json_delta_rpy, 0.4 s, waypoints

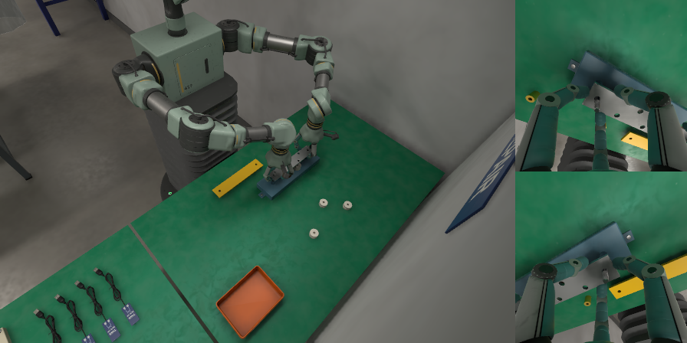R 530 28 885, 0 -1 -100, -87 -49 0, 42, tips 0 -30 146, 24 14 146, -25 16 146. L 533 215 885, 0 0 -100, 86 -52 0, 42, tips 0 30 146, 24 -14 146, -25 -16 146. Base. Camera 914 -496 1787, -40 43 -81, 69 72 4

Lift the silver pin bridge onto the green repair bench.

{"right": {"position": {"x": -6.7, "y": 7.1, "z": 55.2}, "grip": 0.19, "thumb": {"thumb_x": 0.0, "thumb_y": 13.3, "thumb_z": -4.6}, "index": {"index_x": -15.1, "index_y": -8.6, "index_z": -6.7}, "middle": {"middle_x": 13.9, "middle_y": -15.1, "middle_z": -7.0}}, "left": {"position": {"x": -6.1, "y": 6.2, "z": 56.0}, "rotation": {"roll": -0.1, "pitch": 0.0, "yaw": 0.0}, "grip": 0.19, "thumb": {"thumb_x": 0.0, "thumb_y": -13.8, "thumb_z": -4.5}, "index": {"index_x": -15.0, "index_y": 8.2, "index_z": -6.1}, "middle": {"middle_x": 13.9, "middle_y": 16.2, "middle_z": -7.1}}, "base": {"forward": 0.0, "left": -0.2, "turn_left": 0.0}}
